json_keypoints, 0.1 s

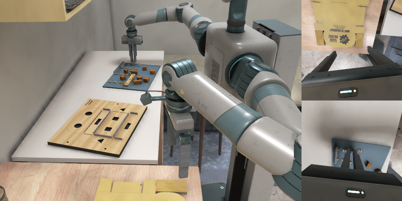R 367 -796 46, 0 0 -100, -92 40 0, 12. L 355 363 207, 0 0 -100, 0 -100 0, 128. Base. Camera 516 980 761, -12 -86 -50, -99 16 -3
{"right": {"points": [367.6, -796.1, 166.1, 381.8, -802.4, 46.1, 352.8, -789.9, 46.2]}, "left": {"points": [354.9, 363.7, 327.4, 354.9, 289.5, 207.6, 354.7, 437.5, 207.2]}, "base": [0.0, 0.0, 0.000]}

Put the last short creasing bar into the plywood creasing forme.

{"right": {"points": [367.4, -796.7, 156.3, 381.8, -803.2, 36.3, 352.8, -790.7, 36.4]}, "left": {"points": [354.6, 363.8, 327.5, 354.7, 289.5, 207.7, 354.5, 437.5, 207.3]}, "base": [-0.1, 0.0, 0.000]}
